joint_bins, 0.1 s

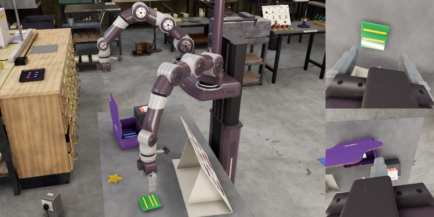R joints 7 39 13 84 0 44 -11, 520 -241 319, 0 0 -100, 7 -100 0, 0. L joints 35 76 0 78 1 26 -33, 445 458 110, 1 0 -100, 5 -100 0, 93. Torso joints 897. Base. Camera 693 1549 1026, -25 -86 -45, -96 28 -1

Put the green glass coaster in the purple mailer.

128 128 128 128 128 128 128 0 129 139 127 116 128 130 127 251 128 128 128 128
